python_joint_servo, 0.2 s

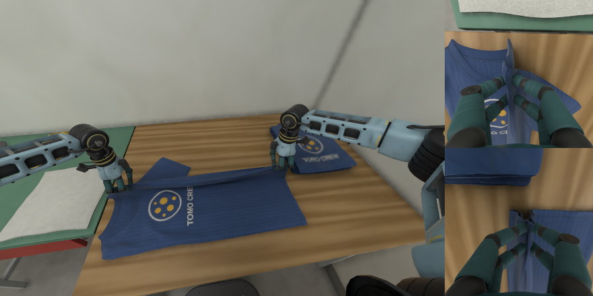R joints 94 54 -108 91 -87 77 34, 505 -295 71, -3 -1 -100, -100 -3 3, 2, tips 19 6 128, 19 24 130, -19 22 129, -19 5 127. L joints 97 56 -112 95 -86 75 38, 491 294 71, -3 0 -100, 100 2 -3, 0, tips 18 -4 128, 19 -21 130, -19 -19 129, -19 -2 127. Torso joints 674. Base. Camera 134 -11 576, 69 -10 -71, -14 -99 0
right.servo_j([1.649, 0.947, -1.884, 1.584, -1.517, 1.345, 0.596])
right.gripper.move(0.002)
right.move_thumb(0.019, 0.006, 0.128)
right.move_index(0.019, 0.024, 0.130)
right.move_middle(-0.019, 0.022, 0.129)
right.move_ring(-0.019, 0.005, 0.127)
left.servo_j([1.701, 0.983, -1.950, 1.653, -1.499, 1.314, 0.664])
left.gripper.move(0.000)
left.move_thumb(0.018, -0.004, 0.128)
left.move_index(0.019, -0.021, 0.130)
left.move_middle(-0.019, -0.019, 0.129)
left.move_ring(-0.019, -0.002, 0.127)
torso.move(0.674)
base.move(0.000, 0.000, 0.000)

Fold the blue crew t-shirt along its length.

right.servo_j([1.685, 0.995, -1.874, 1.656, -1.496, 1.403, 0.615])
right.gripper.move(0.000)
right.move_thumb(0.019, 0.021, 0.117)
right.move_index(0.019, -0.006, 0.116)
right.move_middle(-0.019, -0.006, 0.117)
right.move_ring(-0.019, 0.028, 0.109)
left.servo_j([1.742, 1.036, -1.942, 1.734, -1.488, 1.372, 0.687])
left.move_thumb(0.018, -0.020, 0.118)
left.move_index(0.019, 0.009, 0.115)
left.move_middle(-0.019, 0.008, 0.117)
left.move_ring(-0.019, -0.024, 0.110)
